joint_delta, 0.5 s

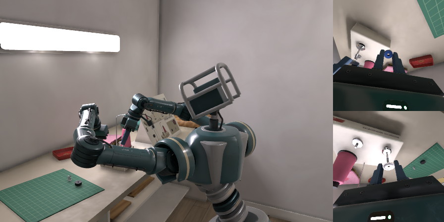R joints 108 -12 -75 74 -89 87 -146, 397 206 134, 21 31 -93, -81 58 0, 31. L joints -28 108 47 108 118 -77 -16, 435 319 116, 29 -31 -91, 73 68 0, 23. Torso joints 223. Base. Camera -648 864 553, 73 -65 -21, -66 -75 3

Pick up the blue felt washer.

R496505497511497497505496 L500500500500500500500497 B500500500
